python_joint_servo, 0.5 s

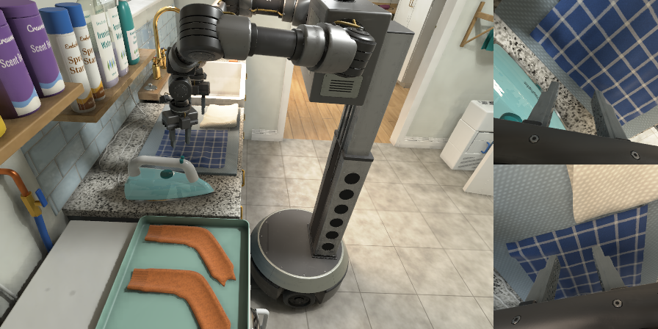R joints 95 9 -119 85 -53 10 75, 553 -57 112, -1 18 -98, -100 -5 0, 44. L joints 100 20 -126 94 -56 2 -68, 560 194 115, 9 1 -100, -78 -63 -7, 44. Torso joints 849. Base. Camera 300 1041 681, 2 -80 -61, -100 -6 5
right.servo_j([1.663, 0.162, -2.071, 1.481, -0.919, 0.179, 1.304])
right.gripper.move(0.044)
left.servo_j([1.747, 0.346, -2.193, 1.644, -0.984, 0.041, -1.181])
left.gripper.move(0.044)
torso.move(0.849)
base.move(0.000, 0.000, 0.000)

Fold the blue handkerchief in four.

right.servo_j([1.660, 0.162, -2.072, 1.481, -0.917, 0.178, 1.303])
left.servo_j([1.773, 0.340, -2.208, 1.674, -0.992, 0.126, -1.762])
torso.move(0.850)
